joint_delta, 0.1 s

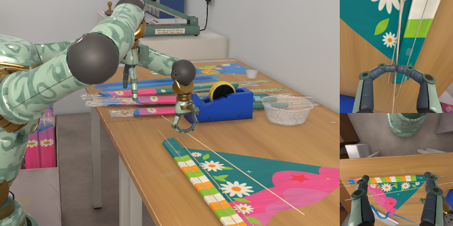R joints 146 50 -101 119 125 -97 -22, 329 -141 954, 0 0 -100, 0 100 0, 83, tips 0 -50 96, 0 49 97. L joints 110 14 -105 69 100 -77 62, 521 16 774, 7 -3 -100, -99 -14 -6, 0, tips 0 4 85, 0 -5 85. Torso joints 187. Camera 90 -1201 1271, 28 90 -32, 96 -29 3

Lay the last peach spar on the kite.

R500500500500500500500500 L469441506403493501409500t500483482i500523471
